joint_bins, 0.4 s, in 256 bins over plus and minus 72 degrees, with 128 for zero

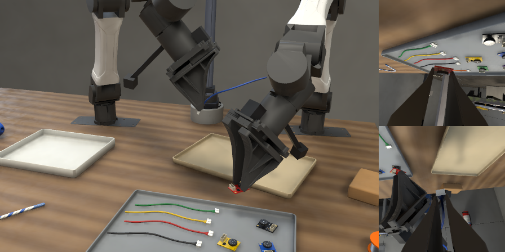R joints 38 20 74 59 62 -45, 376 13 1019, 3 62 -78, -100 1 -2, 11. L joints 18 20 102 21 64 -28, 481 101 915, 38 -59 -71, 83 56 -2, 21. Camera 1023 81 1229, -92 -12 -36, -13 99 0

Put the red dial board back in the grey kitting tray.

149 126 146 129 157 160 26 131 138 129 110 139 139 36
